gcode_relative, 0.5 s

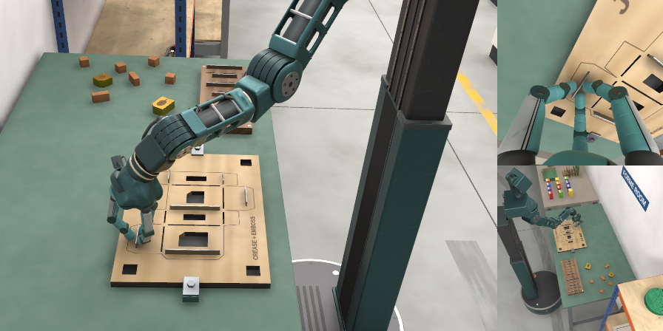R 506 335 32, 1 2 -100, -100 0 -1, 12, tips 0 -16 152, 12 7 152, -11 7 151. Base. Camera 375 1215 853, -7 -80 -59, -100 4 6

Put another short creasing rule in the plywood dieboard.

G91 G1 X-0.4 Y-2.4 Z34.2 A-1.3 B0.3 C-0.6 S15.7
M100 (index) 3.0 1.7 0.4
M100 (middle) -1.8 1.0 -0.1
